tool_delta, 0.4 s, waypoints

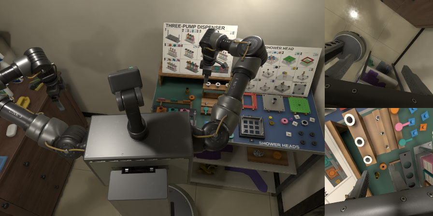R 197 1002 929, -1 100 -1, -27 -1 -96, 45. L -543 890 725, 0 100 0, -17 0 99, 110. Base. Camera 2057, -4 81 59, 100 6 0

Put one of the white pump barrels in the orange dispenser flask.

R512468548501500487500 L500500500 B500500500
